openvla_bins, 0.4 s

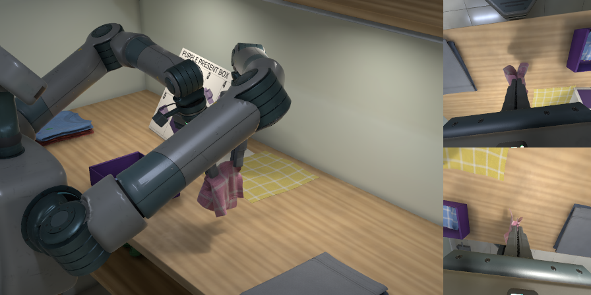R 37 34 1781, -10 95 31, 63 30 -72, 2. L -25 57 1737, 23 82 53, -63 -29 72, 2. Base. Camera 1754, -3 -91 -41

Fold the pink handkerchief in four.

98 121 138 128 130 130 1 98 121 139 128 130 129 0 128 128 128
